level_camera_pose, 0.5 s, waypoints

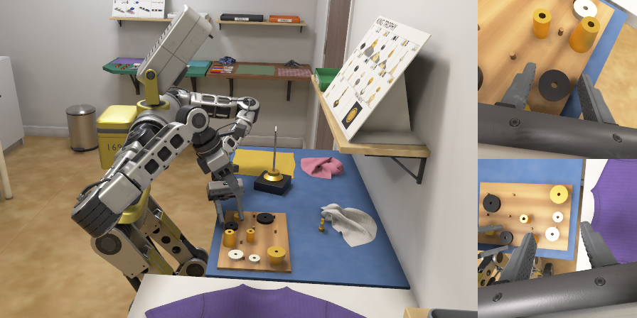R 3 497 952, 48 87 11, 22 0 -98, 55. L -5 709 1145, 23 64 -73, -95 0 -30, 52. Base. Camera 751, 1 41 91, 100 -2 0
R501624488548587511522500402055 L499677536523564427405500470052 B500500500

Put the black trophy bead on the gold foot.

L499682536
